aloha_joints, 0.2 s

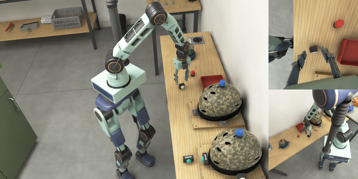R joints -48 40 22 117 -29 29 -66, 202 390 76, -1 -1 -100, 39 92 -1, 62. Torso joints 439. Base. Camera 1051 -683 1290, -58 45 -68, 69 71 -12
[-0.834, 0.699, 0.383, 2.035, -0.504, 0.512, -1.153, 0.45, 0.439, 0.000, 0.000, 0.000]

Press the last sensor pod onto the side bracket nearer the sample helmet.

[-0.833, 0.699, 0.383, 2.035, -0.503, 0.512, -1.153, 0.45, 0.439, 0.000, 0.000, 0.000]
